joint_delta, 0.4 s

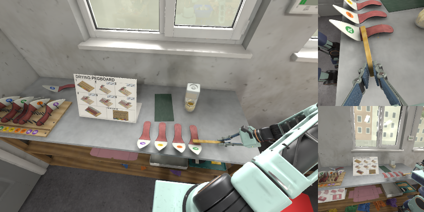R joints 54 59 6 99 31 54 8, 384 -196 33, 12 63 -77, 98 3 19, 13. Torso joints 409. Base. Head 6 49. Camera -2 143 763, 66 7 -75, 10 -99 0

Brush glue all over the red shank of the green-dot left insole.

R510520480429481549510496 B500500500 E499500
